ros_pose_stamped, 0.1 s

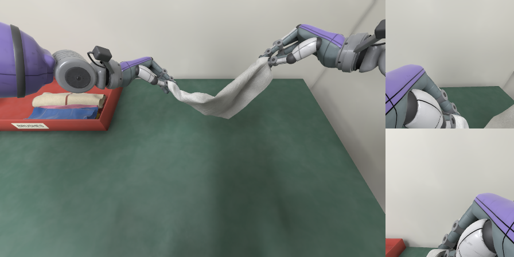R 505 -173 325, 13 79 -60, 98 0 20, 0, tips 12 38 124, 22 49 125, 6 51 126, -13 47 122. L 513 63 239, -9 -78 -61, -99 12 -2, 0, tips 15 -47 123, 22 -54 127, 5 -45 124, -13 -47 121. Base. Head 0 54. Camera 140 0 550, 59 0 -81, 0 -100 0
right_pose: {position: {x: 0.5049, y: -0.1728, z: 0.3250}, orientation: {x: -0.600, y: -0.662, z: -0.376, w: 0.245}}
right_gripper: {position: 0.0000}
right_thumb: {thumb_x: 0.0125, thumb_y: 0.0384, thumb_z: 0.1240}
right_index: {index_x: 0.0218, index_y: 0.0491, index_z: 0.1253}
right_middle: {middle_x: 0.0055, middle_y: 0.0506, middle_z: 0.1256}
right_ring: {ring_x: -0.0128, ring_y: 0.0468, ring_z: 0.1216}
left_pose: {position: {x: 0.5131, y: 0.0633, z: 0.2392}, orientation: {x: 0.592, y: -0.676, z: 0.296, w: 0.324}}
left_gripper: {position: 0.0000}
left_thumb: {thumb_x: 0.0147, thumb_y: -0.0472, thumb_z: 0.1235}
left_index: {index_x: 0.0223, index_y: -0.0539, index_z: 0.1266}
left_middle: {middle_x: 0.0046, middle_y: -0.0448, middle_z: 0.1243}
left_ring: {ring_x: -0.0129, ring_y: -0.0471, ring_z: 0.1211}
base: {forward: 0.0000, left: 0.0000, turn_left: 0.000}
head: {pan: 0.001, tilt: 0.944}

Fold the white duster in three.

right_pose: {position: {x: 0.5042, y: -0.1740, z: 0.3081}, orientation: {x: -0.602, y: -0.634, z: -0.408, w: 0.263}}
right_gripper: {position: 0.0004}
right_thumb: {thumb_x: 0.0206, thumb_y: 0.0769, thumb_z: 0.1029}
right_index: {index_x: 0.0180, index_y: 0.0253, index_z: 0.1126}
right_middle: {middle_x: 0.0049, middle_y: 0.0377, middle_z: 0.1184}
right_ring: {ring_x: -0.0128, ring_y: 0.0467, ring_z: 0.1216}
left_pose: {position: {x: 0.5136, y: 0.0708, z: 0.2592}, orientation: {x: 0.609, y: -0.696, z: 0.246, w: 0.289}}
left_thumb: {thumb_x: 0.0199, thumb_y: -0.0814, thumb_z: 0.1020}
left_index: {index_x: 0.0185, index_y: -0.0277, index_z: 0.1137}
left_middle: {middle_x: 0.0054, middle_y: -0.0360, middle_z: 0.1184}
left_ring: {ring_x: -0.0129, ring_y: -0.0477, ring_z: 0.1212}
base: {forward: 0.0000, left: 0.0001, turn_left: 0.000}
head: {pan: -0.001, tilt: 0.944}
